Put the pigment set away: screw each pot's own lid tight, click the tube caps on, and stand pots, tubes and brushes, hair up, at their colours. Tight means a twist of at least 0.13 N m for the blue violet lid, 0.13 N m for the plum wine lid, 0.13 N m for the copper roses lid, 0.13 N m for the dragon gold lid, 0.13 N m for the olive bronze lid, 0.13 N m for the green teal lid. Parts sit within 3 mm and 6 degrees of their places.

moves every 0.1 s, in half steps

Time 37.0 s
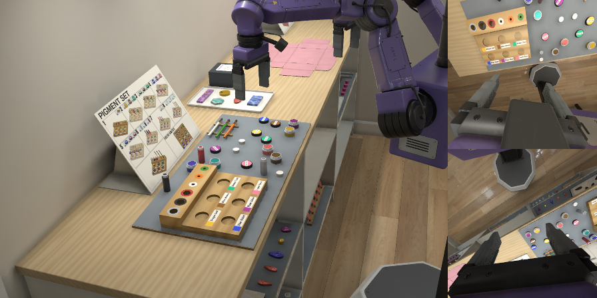C529 R593637640500600500434500425094e661603685 L514636568500600500566500575094e597590582

hold
R504490504498520500500
R509474511496550502500
R521460532494582504500
R539454557492606505500
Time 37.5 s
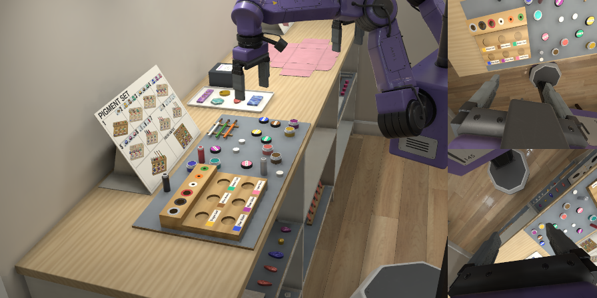C529 R595633642498600498416498446094e663602686 L514636568500600500566500575094e597590582

R553458578490620503500
R564468591488626501500
R566478597486628501500
R568486597486628499500
R568494597484628497500
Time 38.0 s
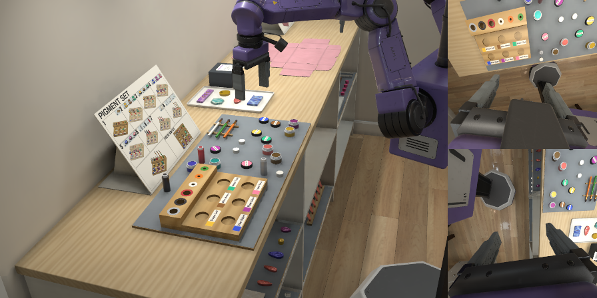C529 R606628658493600493402495521094e680604696 L514636568500600500566500575094e597590582

R568500597482628496500
R569506599481628494500
R569508599479628492500
R569514599479628490500
R567518599477628490500
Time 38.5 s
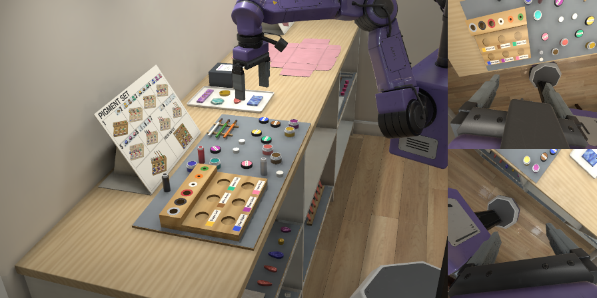C529 R621629679488598487462507592094e698613704 L514636568500600500566500575094e597590582

R566522597477628488500
R566526597475628488500
R566532595475626486500
R566538595473626484500
R564544593470626482500
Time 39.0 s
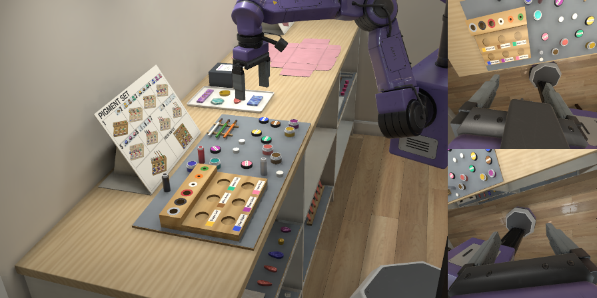C529 R633634697483597483539523589094e714624707 L514636568500600500566500575094e597590582

R562548591470626480500
R560554587468624479500
R557562585468624479500
R555570580466624477500
R552578574466622477500
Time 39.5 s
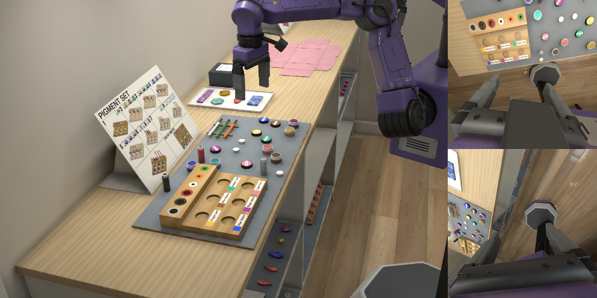C529 R646646715477595477596526512094e726637707 L514636568500600500566500575094e597590582

R546586566464622475500
R539590557462620473500
R530582542464610475500
R520566528470594478500
R511544515479568484500
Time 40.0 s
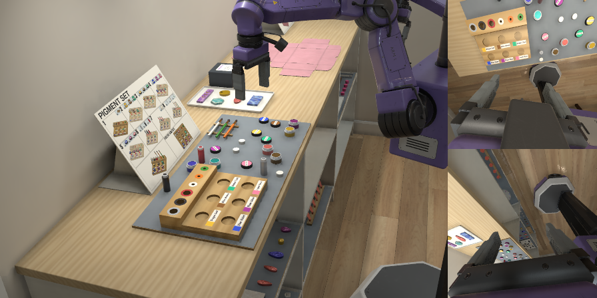C529 R653662725473592473579505439094e733649704 L514636568500600500566500575094e597590582

hold
hold
hold
hold
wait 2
L502502500
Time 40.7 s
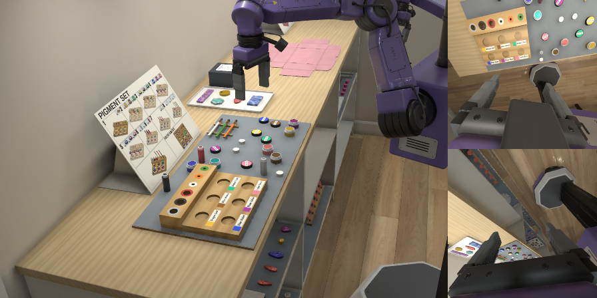C529 R653664725473592472571500430094e734650704 L514636568500600500566500575094e597590582

L504512498499500494500
L507532493497500486500e485498487
L513556489494500474500e472498476
L521578484491502465500e461496465
L531598483490504455500e448498456
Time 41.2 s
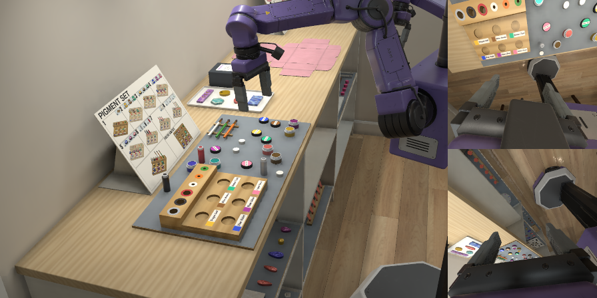C529 R653664725473592472571500430094e734650704 L517645567514599497566493575094e593590579

L541610483485508447500e439500447
L553618485483514441500e428506436
L559620489481520439500e423512426
L564616493479530442500e419520417
L560604499481538447500e416528407
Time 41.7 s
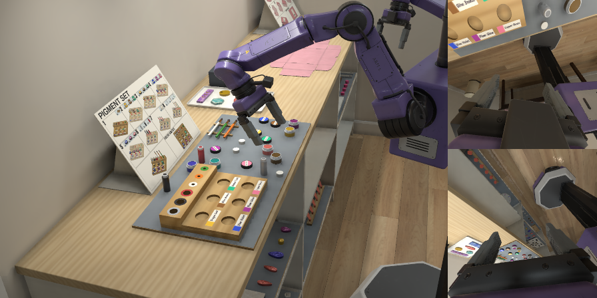C529 R653664725473592472571500430094e734650704 L528669564550584480568476569094e579591567

L551590506486546457500e417538399
L535576513495550470500e418548390
L518562519504552482500e424558386
L500550526512550495500e430568383
R500500500 L487538533519544506500e438580383
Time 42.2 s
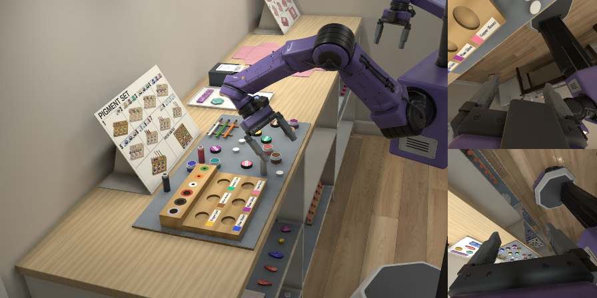C529 R653664725473592472571500430094e734650704 L533683567553575460583464543094e563600546

L477528542524536518500e446588384
L470518547530526528500e456596389
L462506547533516535500e467600394
L456494544538504541500e478602402
L449480536538494545500e488600409
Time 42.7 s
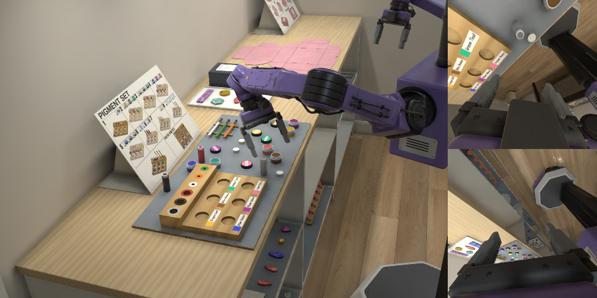C529 R653664725473592472571500430094e734650704 L526685576531591471594476524094e554619524

L446470527538486545500e497596418
L443464513536480543500e502592430
L446462503533476537500e507584439
L449462492529474534500e510576449
L457464488524476528500
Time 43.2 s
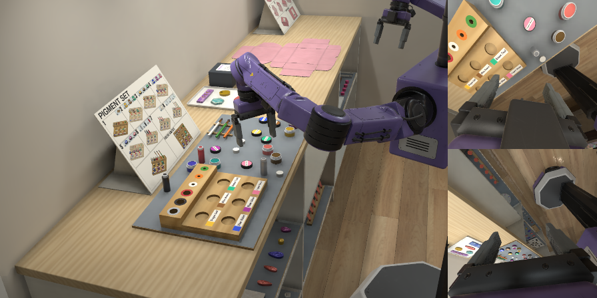C529 R653664725473592472571500430094e734650704 L517679578509599494594493532094e554636510

L465470485520478522500
L475478488513484517500
L485488491
L492494497
hold
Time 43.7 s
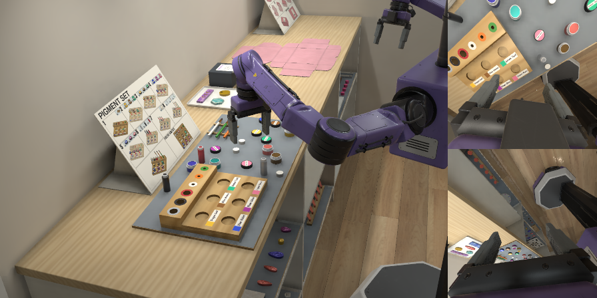C529 R653664725473592472571500430094e734650704 L511675576498600504591500542094e556643506

hold
hold
hold
B500500504
B501500518
L500500498 B502500535
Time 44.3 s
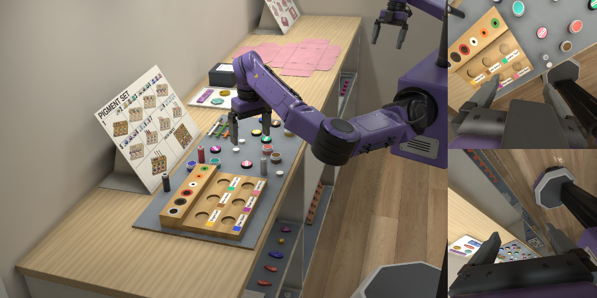C529 R649664725473592471574500432094e732650705 L512675571498600504589500545094e557642504

R496500498 L500500496 B502500547
L498502494502498500500 B502500546
B502500535
L502498500 B502500516
R504500504 L502498506500500500500 B510500505
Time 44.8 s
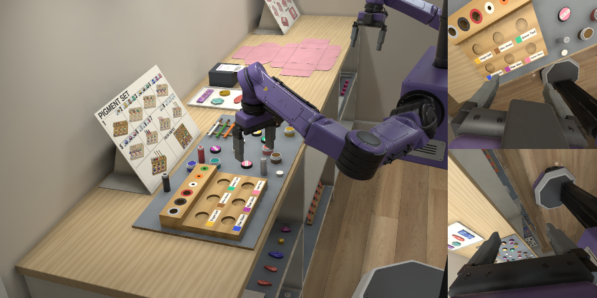C529 R630664722477592469581500442094e714650714 L514675553497600505583500556094e569643490

R504500504 L502498506 B524500504
B539500510
B548501513
B549501513
B542500510
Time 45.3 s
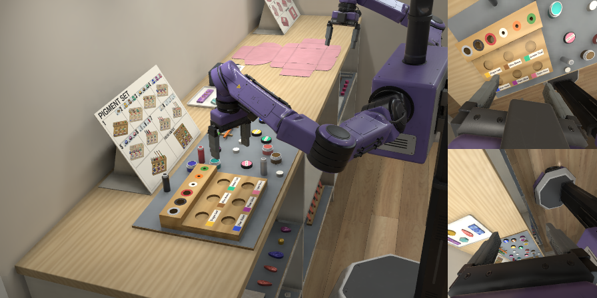C529 R605664733479592468583500445094e692650726 L495675559498600504581500559094e555643498

B528500506
B512500504
hold
hold
hold
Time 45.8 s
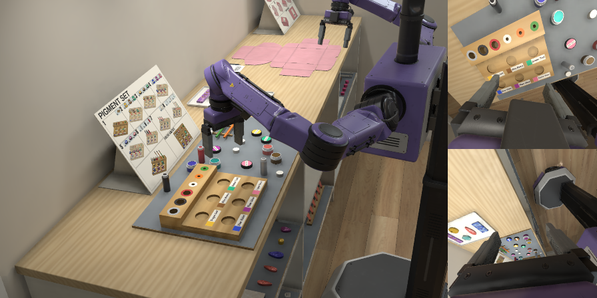C529 R601664735479592468584500446094e685650730 L492675560497600504580500560094e550643500

hold
hold
hold
hold
hold
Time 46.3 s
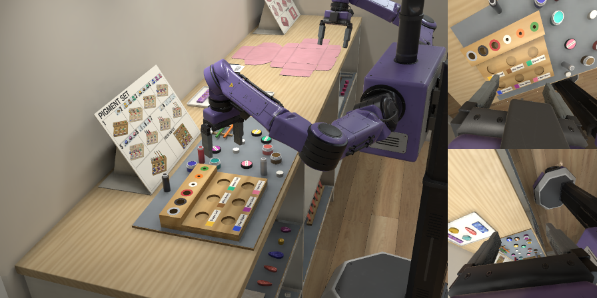C529 R601664735479592468584500446094e685650730 L492675560497600504580500560094e550643500

hold
L500498502500496500500
L500482504500480498500
L498464514500460498460e488478515
L495452544500444498460e480448532
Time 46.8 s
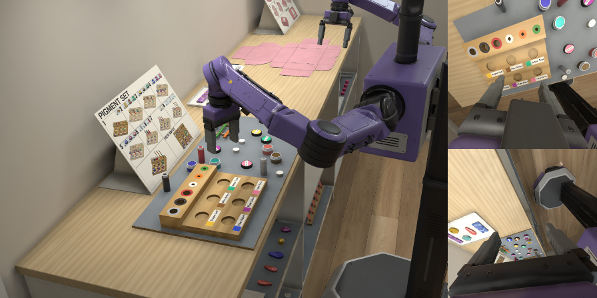C529 R601664735479592468584500446094e685650730 L492673561497600504575499566074e550641501

L491452577500438498476e470424553
L485462613500436498500e463404576
L482474637500434496500e458402596
L480492649500434498500e457412612
L482508653500434498500e457426622
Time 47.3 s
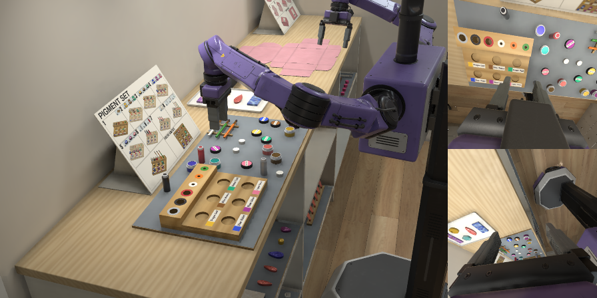C529 R601664735479592468584500446094e685650730 L489666584498600502535499594050e543624516

L482526653500434498500e459444626
L482542651502434498500
L481558645502434500500
L482574637502434500500
L483590627502434500500
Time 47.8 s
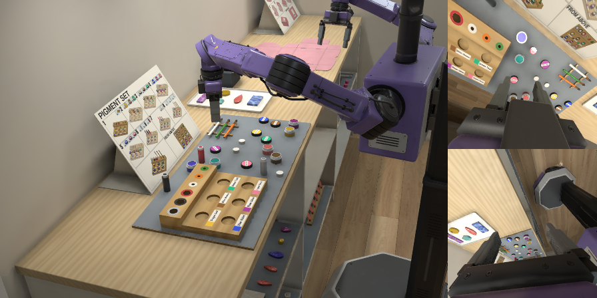C529 R601664735479592468584500446094e685650730 L486675613499600501490499599050e535615542

L484604615502434500500e472522616
L486618601502434500500e474536604
L488628585500434500500e477546594
L492626566500434500500e481546578
L495616546500434502500
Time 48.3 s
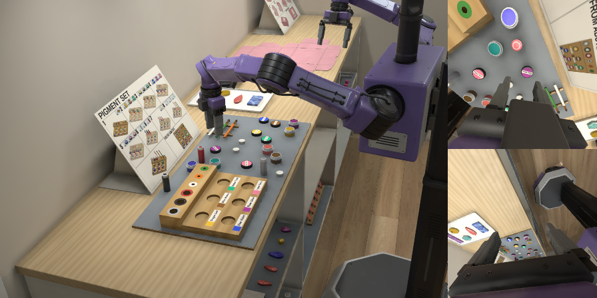C529 R601664735479592468584500446094e685650730 L484696630500600500451500587050e531622564

L497592528500434502500
L496566516500436502500
L497538508500454500500
hold
hold
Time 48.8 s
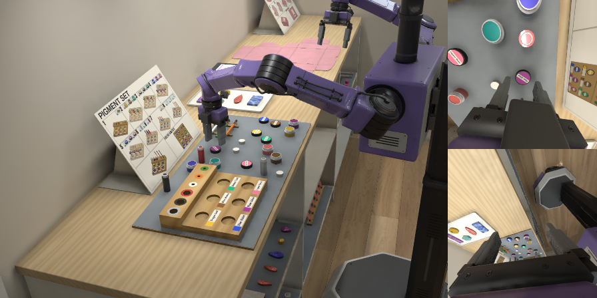C529 R601664735479592468584500446094e685650730 L483709634500600499422501563050e530625571

L500502500502496502500
hold
hold
L500500498500500500500
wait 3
L500500500
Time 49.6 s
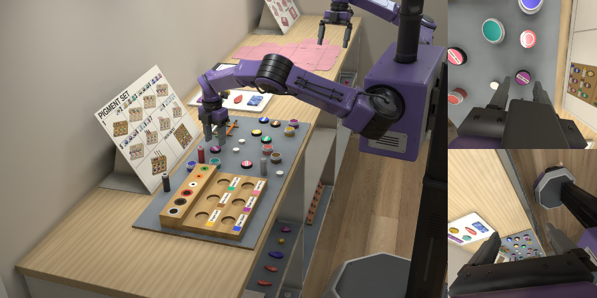C529 R601664735479592468584500446094e685650730 L483709634500600500421500562050e530625571

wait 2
L498514500
L496526500
L496536500
L498538500
L500532500
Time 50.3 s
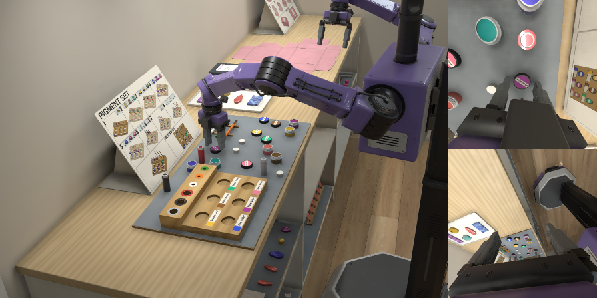C529 R601664735479592468584500446094e685650730 L483713634500600500421500562050e529627572

L500524500e494516499
L500514500
hold
hold
hold
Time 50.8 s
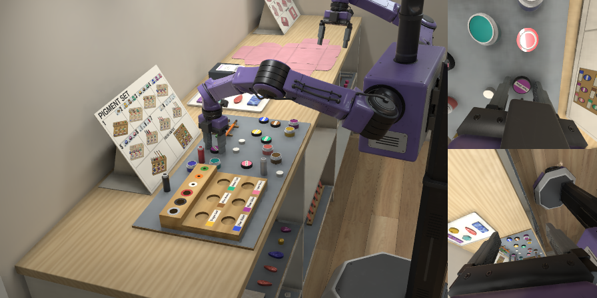C529 R601664735479592468584500446094e685650730 L483717634500600500422500562050e529629572

hold
L500500500500500500460
L500500500500500500460
L500500500500500500463
hold
L502490500500504500500
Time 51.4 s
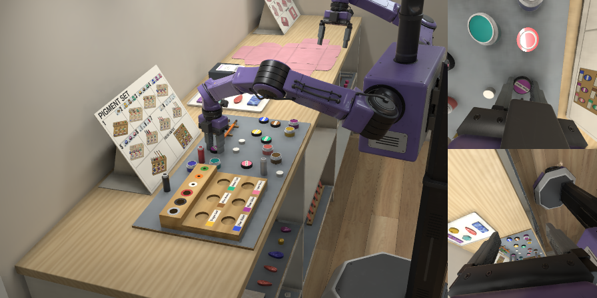C529 R601664735479592468584500446094e685650730 L483717634500600500421500562037e529630572

L508472503500512500500
L523452511500520500500
L548436524500524500500
L576432539500526500500
L603438552500526500500e526450505
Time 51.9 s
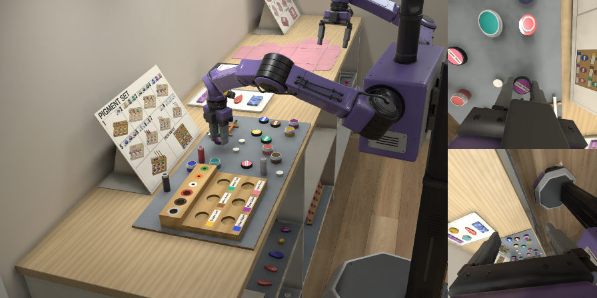C529 R601664735479592468584500446094e685650730 L487710636500600500428500570037e531623571

L620450560500526498500e529454513
L629462564498526498500e530460522
L633472566500526498500e531464530
L637480569500526498500e532470538
L637488569500526498500e533474544
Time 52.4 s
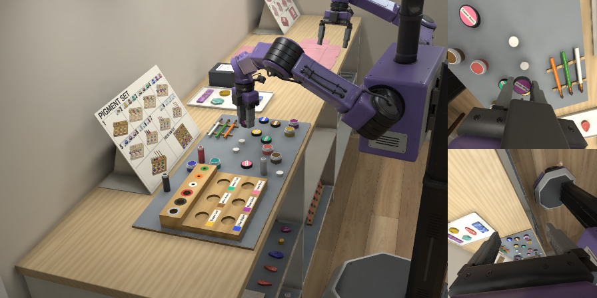C529 R601664735479592467584500446094e685650730 L511701649500600500442500581037e537615575

L637492569500526500500e534480550
L637500569500526500500e536486557
L637506569500526500500e537492563
L631512564500526498500e535498563
L620516558500528498500e533504560
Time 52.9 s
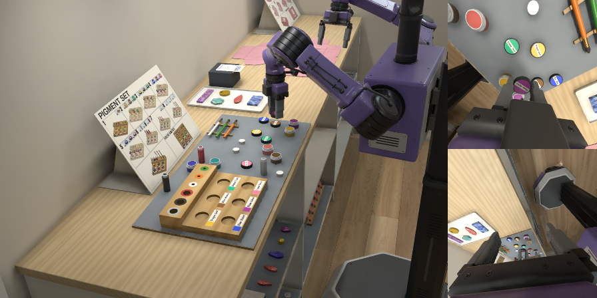C529 R601664735479592468584500446094e685650730 L541701663500600500459500591037e544612587

L597518548500526498500e526510551
L570518534500526498500e518514538
L546514522500522500500e509512523
Le503508512
L509504505
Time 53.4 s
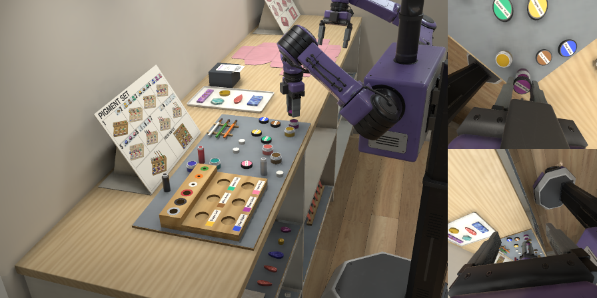C529 R601664735479592467584500446094e685650730 L555704670500600499475501597037e548614594

hold
hold
hold
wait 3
L500512500502500498500
L500522502
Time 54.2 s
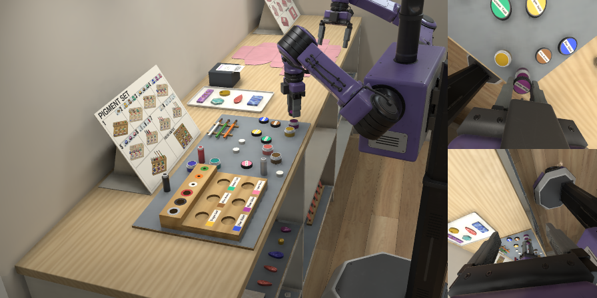C529 R601664735479592467584500446094e685650730 L556704670500600500475500597037e548614595

L500532500
L500536500
L500534500
L500528500502506500500
L500522500502532500500
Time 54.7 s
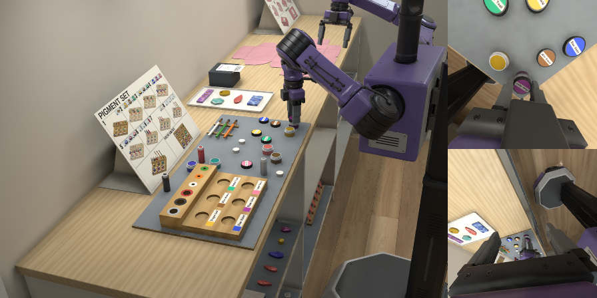C529 R601664735479592467584500446094e685650730 L556711671501600500476500597037e547617596

L500518500500564500500e476530495
L500510500500598500500e467540490
L500510500500622500500e459550487
L500510500500638500500e457556485
L500510500500646498500e459558485
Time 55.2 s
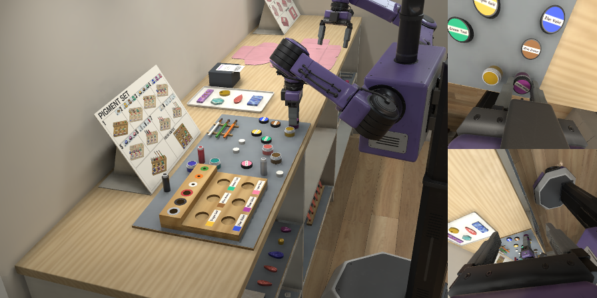C529 R601664735479592468584500446094e685650730 L556712671500600501538499592037e542624595

L500510500500648498500e463560488
L500510500500648498500e467560488
L500510500500648500500e471560491
L500510500500648500500e473560489
L500508500500648500500e477560491
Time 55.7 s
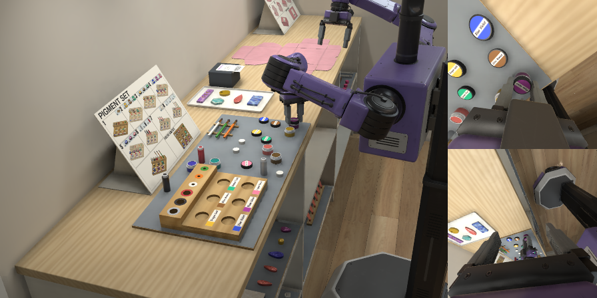C529 R601664735479592468584500446094e685650730 L556712671500600500599500517037e535634592

L500508500500650500500e480562496
L500508500500650500500e483556492
L500508500500650498500e486558496
L500508500500648500500e489554495
L500508500500648500500e491556495
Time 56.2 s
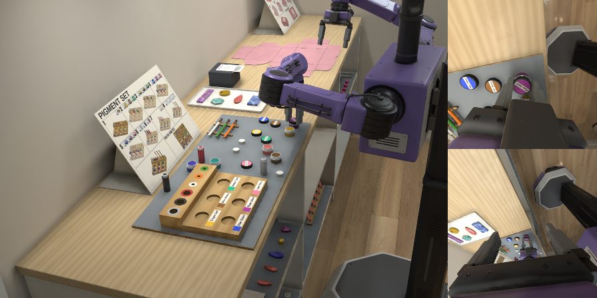C529 R601664735479592468584500446094e685650730 L556712671500600500566500425037e532645591

L500508500500648500500e493554495
L500508500500648500500e494558497
L500508500500650500500e496556496
L500508500500650500500e498554498
L500508500500648498500e500552498
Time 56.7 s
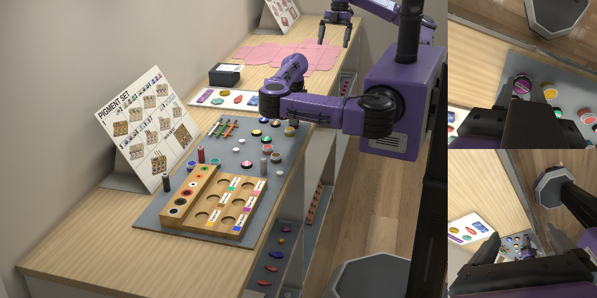C529 R601664735479592468584500446094e685650730 L556712671500600500481500402037e531655591

L500508500500648498500e502554498
L500506500500648500500e504554498
L500504500500648500500
L500502500500644500500e508550501
L500500500500630500500
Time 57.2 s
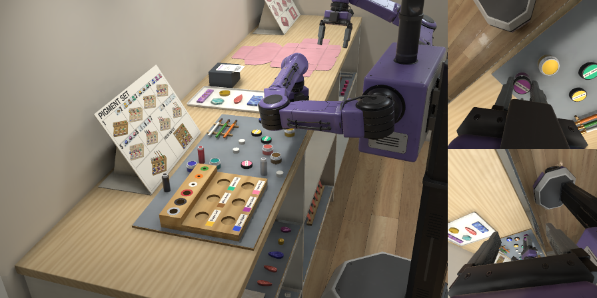C529 R601664735479592468584500446094e685650730 L556712671499600500404499473037e532664591

L500500500500594498500
L500500500500554498510
L500500500500522500507
hold
hold
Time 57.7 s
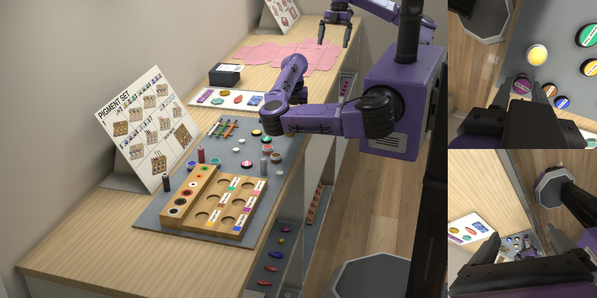C529 R601664735479592468584500446094e685650730 L556712671500600500401500513044e532668591

L500498500500496500500
L500486500500468500500
L498476500500432500500e494466499
L498476500500398500500e492456497
L500484498500378500472e493456495
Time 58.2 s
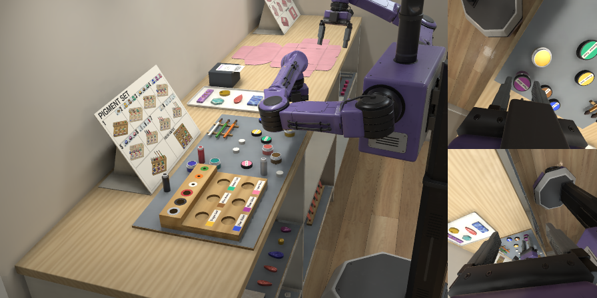C529 R601664735479592467584500446094e685650730 L555710671500600500401500485044e532663591

L500492498500366498500e494450499
L500498498500360498500e495452495
L500500500500358500500
L500500500500358500500e500452500
L500500500498358500500
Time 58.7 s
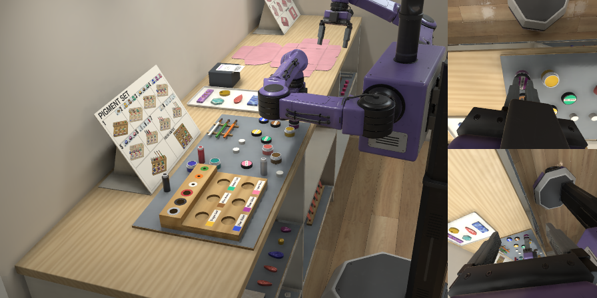C529 R601664735479592468584500446094e685650730 L556709671500600500454500411016e531653590

L500500500498358500500e504452500
L500498500500358500500
L498500500500358500500e506454501
L500498498500358500500
L500500498500358500500e510452501
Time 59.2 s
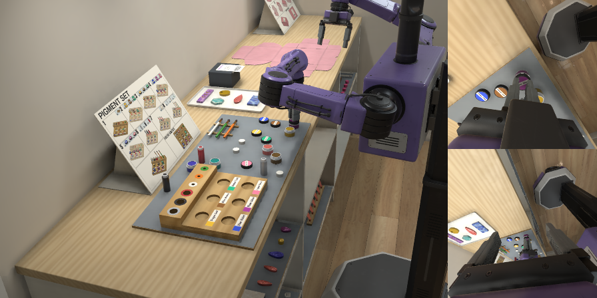C529 R601664735479592468584500446094e685650730 L556709671500600500548500412016e532644591

L500502500500358500500
L498506500500370500500e513460506
L498512500500432500500
L500516500500506498500
L500514500500578498500e490536499
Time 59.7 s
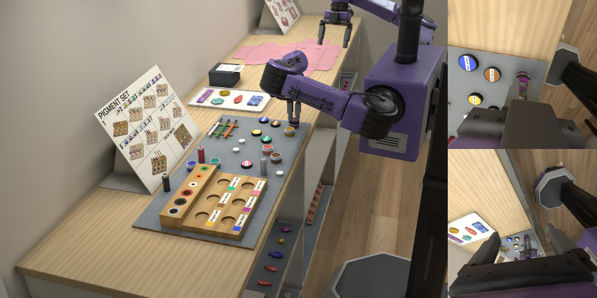C529 R601664735479592468584500446094e685650730 L556710671500600500592500460016e534637591

L500514500500622500500e486556498
L500516500500644500500e485564494
L500520500500654500500e487570494
L500524500500658500500e490568497
L500526500500660500500e492572497
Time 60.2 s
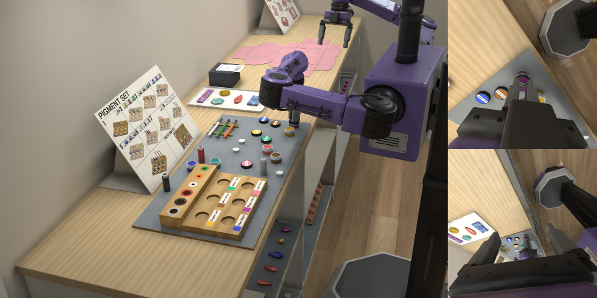C529 R601664735479592468584500446094e685650730 L556710671500600501525501403016e532647591

L498530500498660500500e496572498
L498532500498658498500e498572498
L498532500498658498500e500566498
L498532500498658498500e502570496
L498532500500660498500e504568498
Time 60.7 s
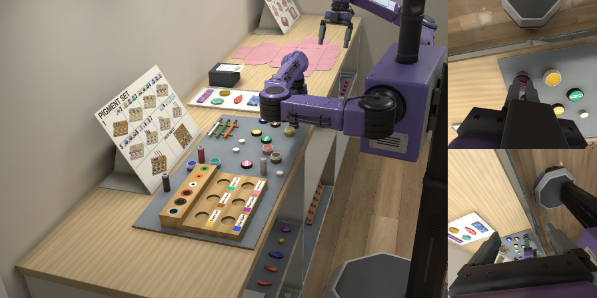C529 R602664734479592468584500446094e685650730 L556710671500600501435500424016e531657591

L498532500500658500500e506566499
L498532500500650500500e508564499
L498530500498636500500e508558497
L498530500498596498500
L498530500498556498500
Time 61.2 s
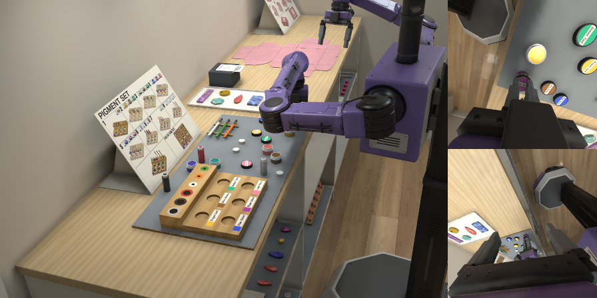C529 R602664735479592468584500446094e685650730 L556710671499600501401499514016e532666591

hold
hold
hold
hold
L498510500498468498500
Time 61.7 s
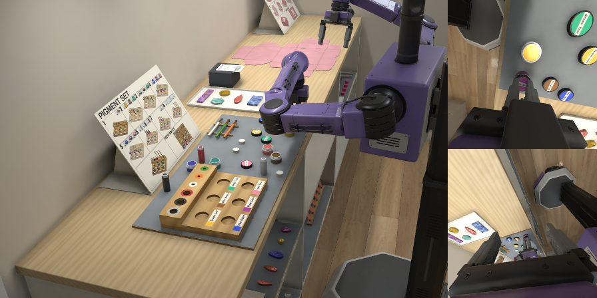C529 R602664735479592468584500446094e685650730 L556710671500600501404499529016e532666591

L498494500498434498500e494474497
L498490500498400498500
L498492500500382500500e494456499
L500494498500372500500e494456497
L500502498500378500500
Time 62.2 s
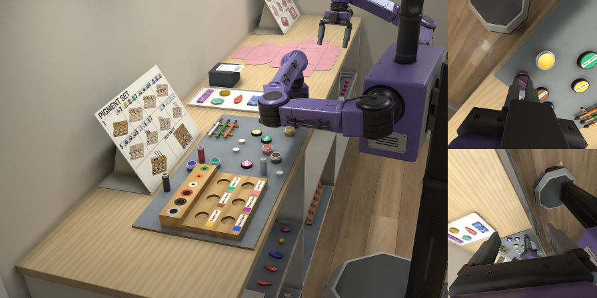C529 R601664735479592467584500446094e685650730 L556710671500600500403500477016e531660591

L500512500500438500500
L498520500500508500500e502514502
L500524500500566500500e504542500
L500526500500594500500e504550498
L500530500500606500500e506556499
